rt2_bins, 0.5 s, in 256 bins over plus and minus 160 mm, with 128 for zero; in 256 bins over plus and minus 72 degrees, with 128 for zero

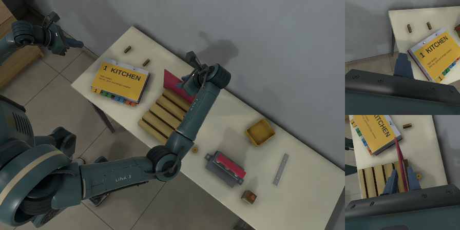R 571 -296 956, 3 53 -84, 100 -4 1, 24. L 481 139 923, 62 -33 -71, -47 -89 1, 0. Base. Camera 185 -458 1755, 30 14 -94, 57 -82 6

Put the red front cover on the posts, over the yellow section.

0 128 128 128 128 128 128 255 128 128 128 128 128 128 254 128 128 128
